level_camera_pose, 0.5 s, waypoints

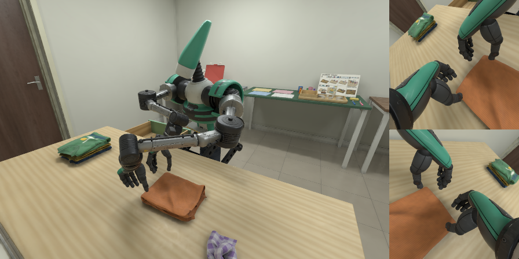R -141 435 627, 13 97 -19, -99 14 1, 45, tips 15 17 125, 21 77 126, 4 77 126, -13 77 122, -28 80 110. L -193 436 530, 22 97 1, 62 -13 -77, 46, tips 15 -17 124, 21 -77 125, 4 -77 125, -13 -78 122, -27 -80 110. Base. Camera 1286, 0 38 92, 100 1 0
R465609407513597481401514501045t500500500i500500500m500500500r500500500l500500500 L452609382522597501562487423046t500500500i500500500m500500500r500500500l500500500 B500500500

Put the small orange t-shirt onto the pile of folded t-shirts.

R465620407514597481401514499046 L452620383522597502564487425046i500501500m500501500
